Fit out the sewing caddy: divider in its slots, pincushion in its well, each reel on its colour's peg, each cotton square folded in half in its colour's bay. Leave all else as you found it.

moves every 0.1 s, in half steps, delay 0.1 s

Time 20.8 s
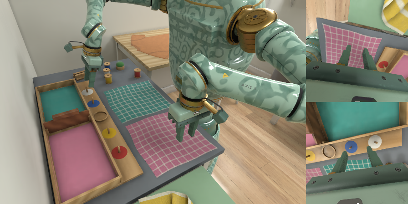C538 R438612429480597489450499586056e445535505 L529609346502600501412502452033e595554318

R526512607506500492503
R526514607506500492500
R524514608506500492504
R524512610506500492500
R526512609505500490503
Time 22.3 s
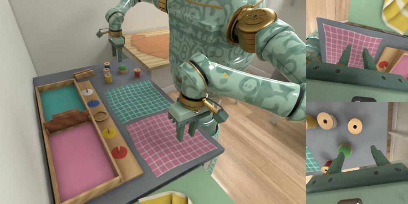C538 R456621504499600499449500586073e484546568 L529609346502600501413502452033e595554318

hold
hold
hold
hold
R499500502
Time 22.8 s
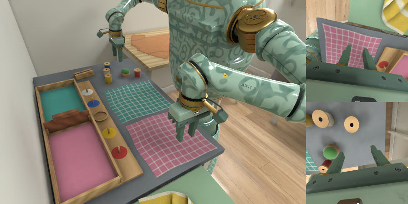C538 R456621505499600500449500586073e484546568 L529609346502600501412502452033e595554318

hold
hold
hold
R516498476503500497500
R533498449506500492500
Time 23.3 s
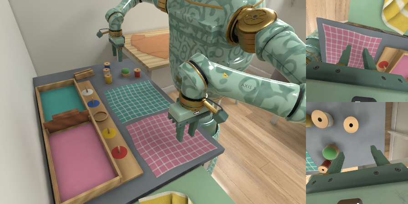C538 R457621503500600501450500586073e482546567 L529608346502600501412502452033e595554318

R545498426507500488500
R549496419506502486500
R544496431507502488500
R536496445503500491500
R521498471501500496500
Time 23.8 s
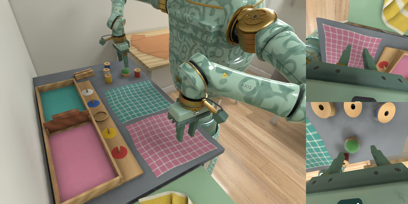C538 R468620487510599507450499587073e464541552 L529609346502600501412502452033e595554318

hold
hold
hold
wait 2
R499498498
R498498499
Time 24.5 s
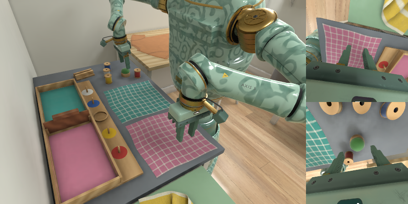C538 R469620484511599507450499587073e461540548 L529609346502600501412502452033e595554318

hold
hold
hold
R502520501
R503540503500500500496
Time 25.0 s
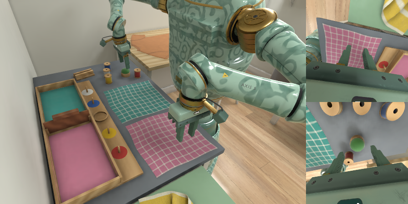C538 R469622484511599507450499587073e460541547 L529609346502600501412502452033e595554318

R501548504
R501544504
R501536502500498500500
R501528502
R500516500500500500500
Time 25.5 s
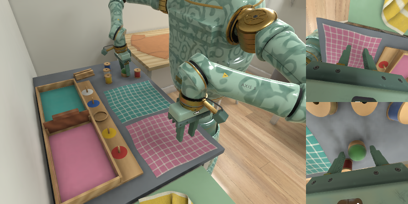C538 R469632485512599508450499586069e459545545 L529609346502600501412502452033e595554318

hold
hold
R502498499500500500460
R500498500500500500460
R500498500500500500490
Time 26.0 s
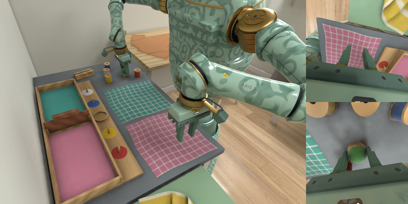C538 R469633485512599508450499587048e458545544 L529609346502600501412502452033e595554318

R501498502500500500490
R502500501500500500490
hold
hold
R500498500
hold
hold
R500500500
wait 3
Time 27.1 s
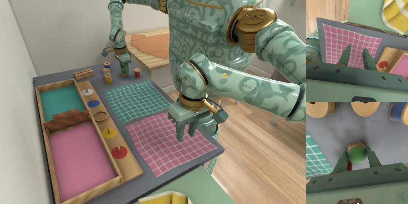C538 R469633485512599508450499587048e458545544 L529609346502600501412502452033e595554318

R500468500
R499436498
R499416484
R495416462
R488438433
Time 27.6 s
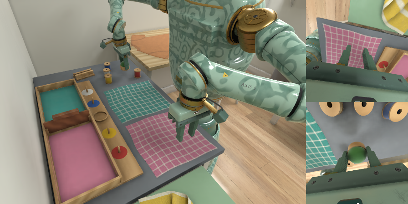C538 R468617481511599507450499587048e458539544 L529608346502600501412502452033e595554318

R483472409499500498500
R481490395
R481498395
R481500393
R480502391
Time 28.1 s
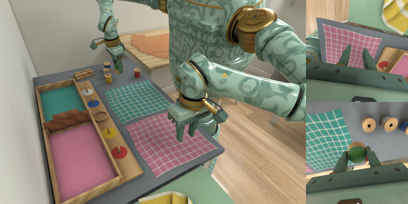C538 R463614455512599508450499586048e447537518 L529609346502600501412502452033e595554318

R481502393
R481502393
R481500395
R481500395
R479502396
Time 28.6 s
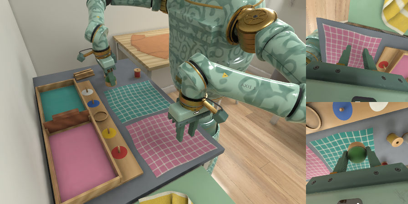C538 R457614426512599509450499586048e446539490 L529609346502600501412502452033e595554318

R479502396
R481500395496500501500
R482502399
R483512415498500501500
R487524437
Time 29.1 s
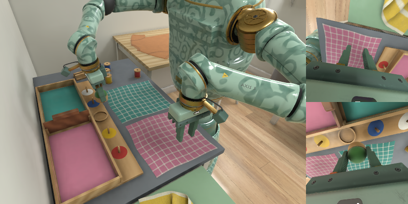C538 R452616400512599508450499586048e454543464 L529609346502600501412502452033e595554318

R492536465
R497542488
R498528499
hold
hold
